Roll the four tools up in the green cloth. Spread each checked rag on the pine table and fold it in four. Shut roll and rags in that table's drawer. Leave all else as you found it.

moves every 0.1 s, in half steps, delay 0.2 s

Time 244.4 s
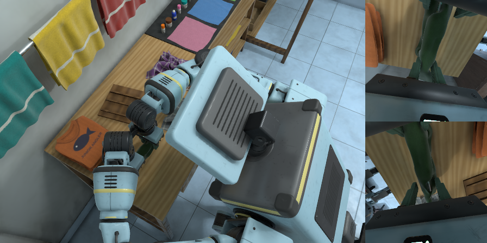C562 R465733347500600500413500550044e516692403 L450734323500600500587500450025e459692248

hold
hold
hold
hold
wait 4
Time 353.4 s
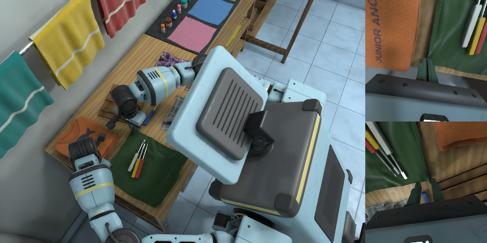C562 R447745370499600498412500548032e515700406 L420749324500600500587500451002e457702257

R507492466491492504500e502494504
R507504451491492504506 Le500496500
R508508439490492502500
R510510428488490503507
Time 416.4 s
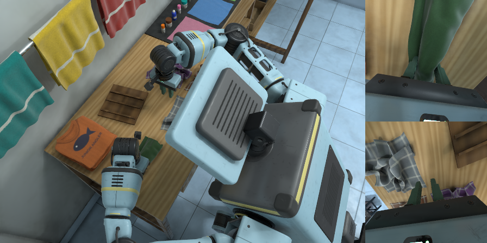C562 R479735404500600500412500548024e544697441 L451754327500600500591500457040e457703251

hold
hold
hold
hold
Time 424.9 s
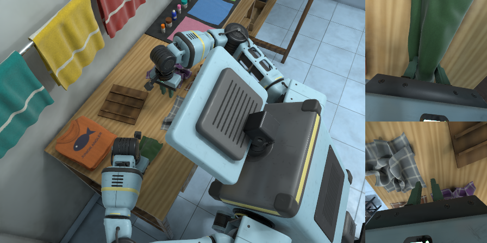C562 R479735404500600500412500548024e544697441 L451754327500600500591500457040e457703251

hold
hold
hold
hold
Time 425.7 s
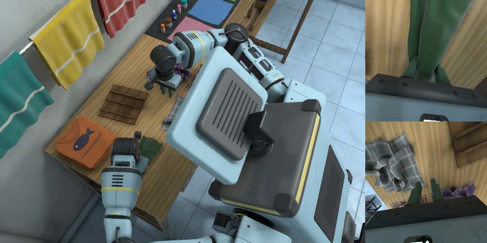C562 R479735404500600500412500548024e544697441 L451754327500600500591500457040e457703251

hold
hold
L500492500
L500482500
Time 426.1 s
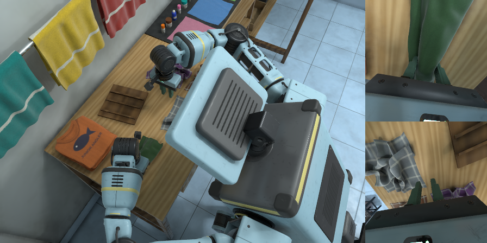C562 R479735404500600500412500548024e544697441 L451754327500600500591500457040e457703251

L502470499e503478501
L502464499
L502466499
L502476499
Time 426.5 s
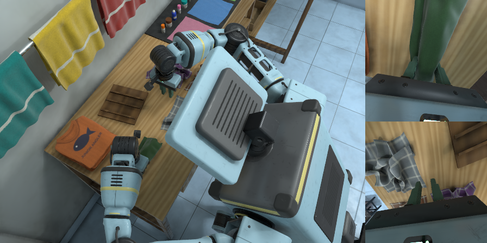C562 R479735404500600500412500548024e544697441 L451749327500600500591500458041e457699251

L500488500
hold
hold
hold
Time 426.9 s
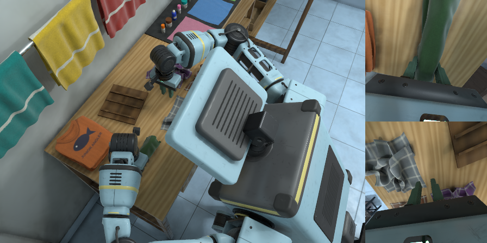C562 R479735404500600500412500548024e544697441 L452746327500600500591500458041e458698251

hold
hold
L499500498500486500500
L501498497500470500500
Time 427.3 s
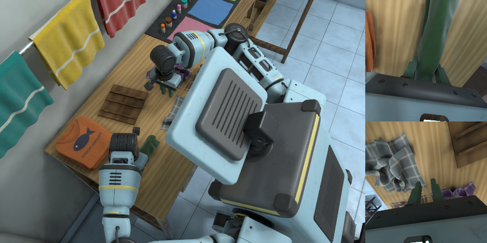C562 R479735404500600500412500548024e544697441 L452746327500600500591500458041e458698251

L500498496500464500500
L500498496500464500500
L501498493500466500500
L503498492500466500500e502492490
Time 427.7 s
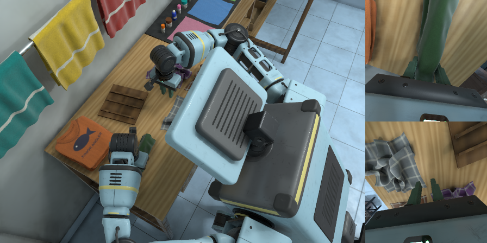C562 R479735404500600500412500548024e544697441 L452745327500600500598500478041e458698250

L503498492499464498500
L502496490499464498500
L502496490500464500500
L502498490500464500500
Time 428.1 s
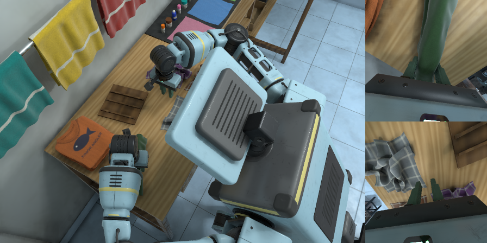C562 R479735404500600500412500548024e544697441 L452745325500600500600500508040e458697248

L502498490500466500500
L501498488500466500500e504490489
L501498488500464500500
L502496490500464500500
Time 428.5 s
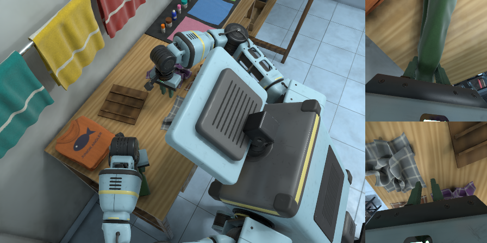C562 R479735404500600500412500548024e544697441 L453745322500600500594500535040e459696246

L502498490500466500500
L502498490500466500500
L503498492500464500500
L503498492500464500500
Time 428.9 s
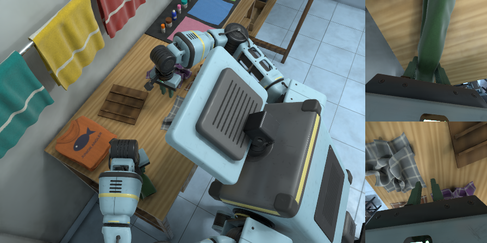C562 R479735404500600500412500548024e544697441 L453744320500600500581500558040e459695244

L501498493500466500500e503494492
L502498495502466499500
L501498497502464499500
L501498497500466500500
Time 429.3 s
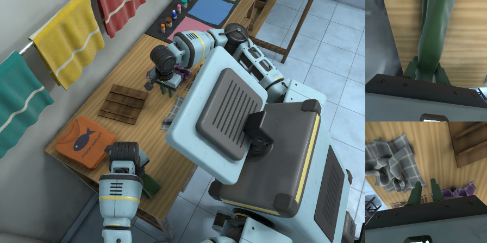C562 R479735404500600500412500548024e544697441 L453744319500600500565500576040e460694242

L499498498500480500500
hold
L500500500
hold
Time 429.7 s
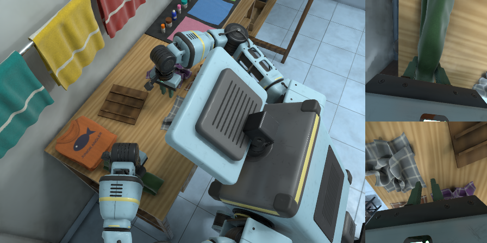C562 R479735404500600500412500548024e544697441 L454744318500600500549500587040e460694242

hold
hold
hold
hold
hold
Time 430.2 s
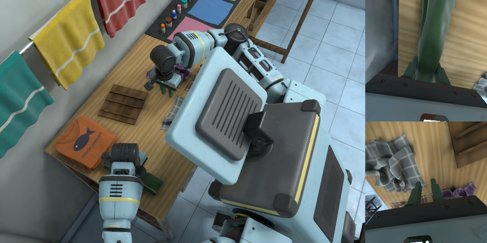C562 R479735404500600500412500548024e544697441 L454744318500600500549500587040e460694242

hold
hold
hold
hold
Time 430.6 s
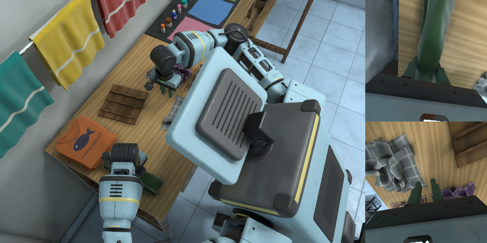C562 R479735404500600500412500548024e544697441 L454744318500600500549500587040e460694242

hold
hold
hold
hold
hold
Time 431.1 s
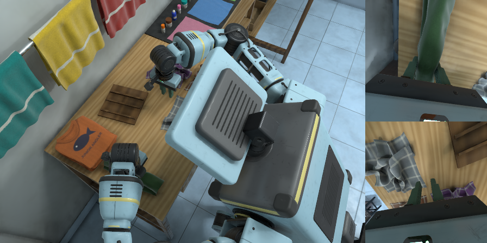C562 R479735404500600500412500548024e544697441 L454744318500600500549500587040e460694242

hold
hold
hold
hold
hold
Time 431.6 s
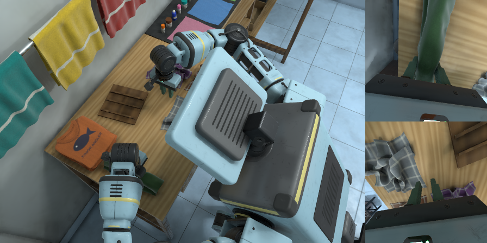C562 R479735404500600500412500548024e544697441 L454744318500600500549500587040e460694242

hold
hold
hold
hold
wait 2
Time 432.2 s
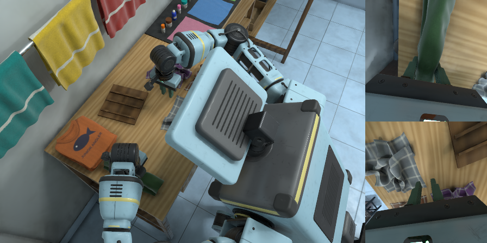C562 R479735404500600500412500548024e544697441 L454744318500600500549500587040e460694242

hold
hold
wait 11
L499506498
L499516498e500500500
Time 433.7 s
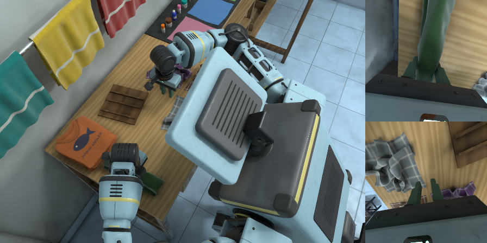C562 R479735404500600500412500548024e544697441 L454744318500600500549500587040e460694242

L498518496
L498516495
L493516490
L492514488
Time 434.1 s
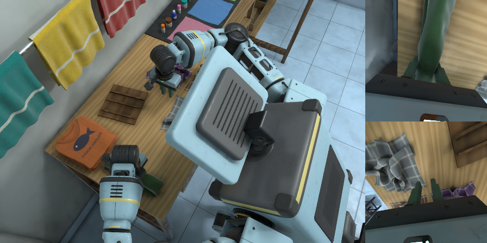C562 R479735404500600500412500548024e544697441 L453748317500600500549500587040e460695241

L490512483
L488510479
L488510479
L490512483
